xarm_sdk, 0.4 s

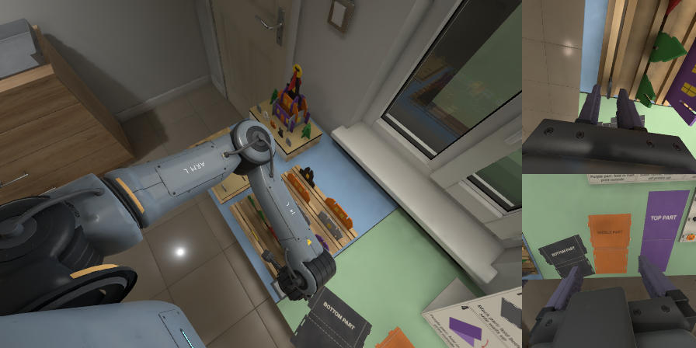R 370 -385 254, 0 0 -100, 0 -100 0, 94. L 271 5 58, 0 0 -100, 99 -15 0, 28. Base. Head 47 63. Camera 203 47 837, 31 34 -89, 74 -68 0
right.set_servo_cartesian([370.3, -385.1, 254.0, -179.8, -0.1, 0.0])
right.set_gripper_position(850)
left.set_servo_cartesian([271.3, 5.2, 58.0, -179.8, 0.0, 81.3])
left.set_gripper_position(256)
base.move(0.0, 0.0, 0.0)
head.move(47.5, 62.9)

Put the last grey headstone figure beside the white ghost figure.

right.set_servo_cartesian([370.5, -385.1, 254.2, -179.8, -0.1, 0.0])
left.set_servo_cartesian([271.5, 6.4, 38.8, -179.8, 0.1, 81.3])
left.set_gripper_position(3)
head.move(47.4, 62.9)
